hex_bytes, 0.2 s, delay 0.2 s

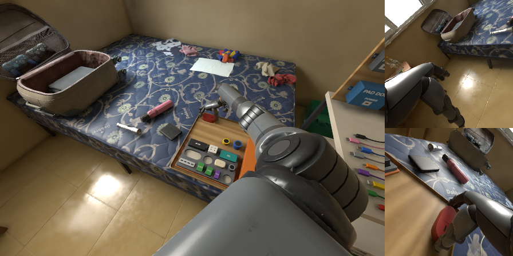R 108 688 677, 0 100 1, -92 0 38, 94, tips 17 -9 123, 29 101 125, 6 103 125, -13 40 67. L -573 389 -57, 0 100 0, 62 0 -79, 96, tips 17 13 122, 29 -106 123, 6 -107 125, -18 -107 121. Base. Head -38 50. Camera 723, 0 77 64, 100 0 0

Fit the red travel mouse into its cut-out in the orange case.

7FE7FB8068008008004068007E47FC7FC81480D8008197FF800800800800800800800800800000800800800800800800800800800800800800800800800800800
